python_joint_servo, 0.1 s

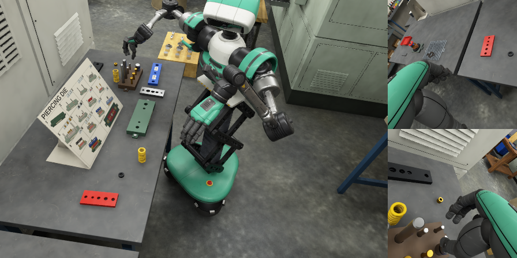R joints 98 103 -93 141 -128 110 -66, 306 -452 1005, 1 -7 -100, 12 -99 8, 32, tips 15 23 124, 24 71 126, 6 70 125, -10 40 67, -22 39 59. L joints 70 59 -23 105 65 -104 25, 500 339 1189, 0 0 -100, -100 0 0, 96, tips 15 12 123, 21 -106 124, 4 -106 125, -13 -107 122, -28 -104 102. Torso joints 273. Base. Camera 978 794 1849, -51 -50 -70, -77 63 11
right.servo_j([1.719, 1.802, -1.623, 2.455, -2.227, 1.923, -1.159])
right.gripper.move(0.032)
right.move_thumb(0.015, 0.023, 0.124)
right.move_index(0.024, 0.071, 0.126)
right.move_middle(0.006, 0.070, 0.125)
right.move_ring(-0.010, 0.040, 0.067)
right.move_little(-0.022, 0.039, 0.059)
left.servo_j([1.217, 1.026, -0.394, 1.825, 1.135, -1.817, 0.438])
left.gripper.move(0.096)
left.move_thumb(0.015, 0.012, 0.123)
left.move_index(0.021, -0.106, 0.124)
left.move_middle(0.004, -0.106, 0.125)
left.move_ring(-0.013, -0.107, 0.122)
left.move_little(-0.028, -0.104, 0.102)
torso.move(0.273)
base.move(0.000, 0.000, 0.000)

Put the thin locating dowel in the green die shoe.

right.servo_j([1.658, 1.854, -1.666, 2.415, -2.280, 1.878, -1.096])
right.gripper.move(0.033)
right.move_index(0.024, 0.070, 0.125)
right.move_ring(-0.010, 0.040, 0.066)
right.move_little(-0.021, 0.039, 0.060)
left.servo_j([1.218, 1.026, -0.394, 1.824, 1.134, -1.817, 0.438])
